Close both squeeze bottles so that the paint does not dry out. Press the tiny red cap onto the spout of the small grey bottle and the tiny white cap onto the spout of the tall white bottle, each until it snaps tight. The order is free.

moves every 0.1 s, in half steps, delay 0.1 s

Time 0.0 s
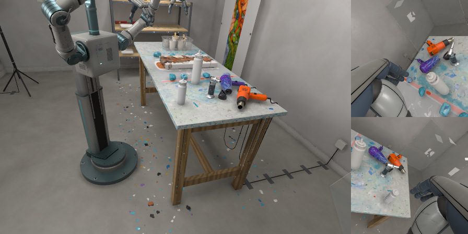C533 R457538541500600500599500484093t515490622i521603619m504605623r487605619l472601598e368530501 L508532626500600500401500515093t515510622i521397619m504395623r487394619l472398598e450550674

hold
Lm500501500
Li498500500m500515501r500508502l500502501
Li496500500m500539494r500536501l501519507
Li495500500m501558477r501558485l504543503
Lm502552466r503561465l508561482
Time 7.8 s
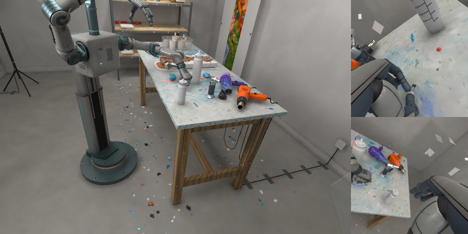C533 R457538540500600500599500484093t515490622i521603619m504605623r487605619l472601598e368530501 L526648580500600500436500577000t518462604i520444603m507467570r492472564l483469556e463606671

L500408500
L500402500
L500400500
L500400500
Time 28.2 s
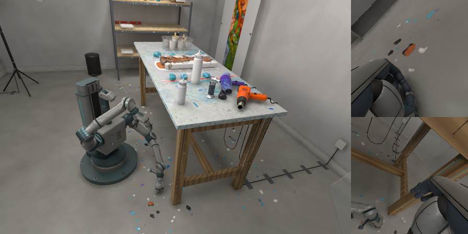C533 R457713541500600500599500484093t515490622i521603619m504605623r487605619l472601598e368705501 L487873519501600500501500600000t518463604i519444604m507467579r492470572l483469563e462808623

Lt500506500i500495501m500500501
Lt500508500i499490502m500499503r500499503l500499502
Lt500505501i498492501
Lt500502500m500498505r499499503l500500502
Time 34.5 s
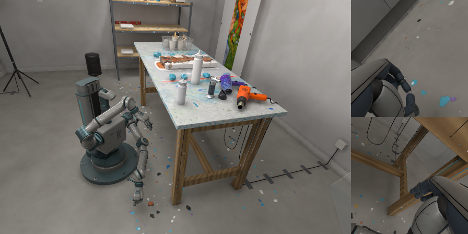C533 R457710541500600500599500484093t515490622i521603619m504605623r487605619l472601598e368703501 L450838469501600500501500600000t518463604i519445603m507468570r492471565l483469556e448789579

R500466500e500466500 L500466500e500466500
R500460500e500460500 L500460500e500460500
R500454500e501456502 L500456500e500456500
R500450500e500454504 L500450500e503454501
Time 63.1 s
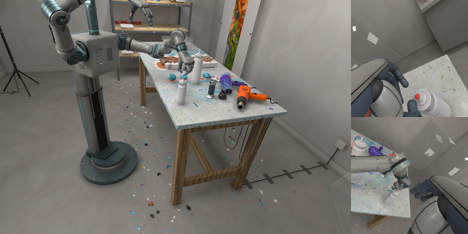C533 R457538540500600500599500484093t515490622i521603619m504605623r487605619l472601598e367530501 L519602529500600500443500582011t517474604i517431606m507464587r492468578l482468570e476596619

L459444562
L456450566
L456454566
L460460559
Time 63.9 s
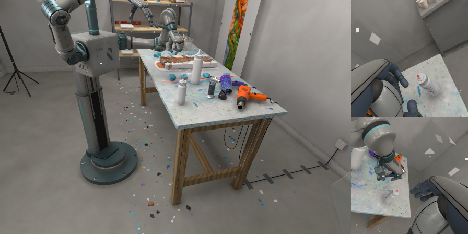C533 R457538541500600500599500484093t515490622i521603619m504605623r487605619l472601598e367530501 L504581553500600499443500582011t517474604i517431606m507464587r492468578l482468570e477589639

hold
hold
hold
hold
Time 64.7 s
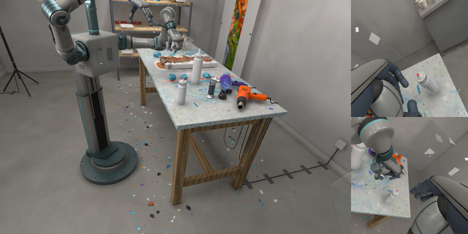C533 R457538541500600500599500484093t515490622i521603619m504605623r487605619l472601598e367530501 L503580554499600500443500582011t517474604i517431606m507464587r492468578l482468570e477588640

hold
hold
hold
hold
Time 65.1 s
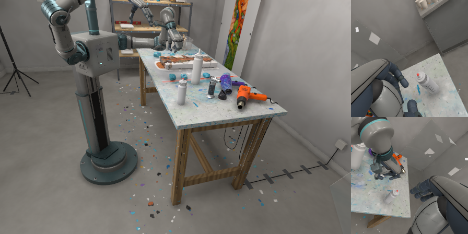C533 R457538541500600500599500484093t515490622i521603619m504605623r487605619l472601598e367530501 L503580554499600500443500582011t517474604i517431606m507464587r492468578l482468570e477588640

done
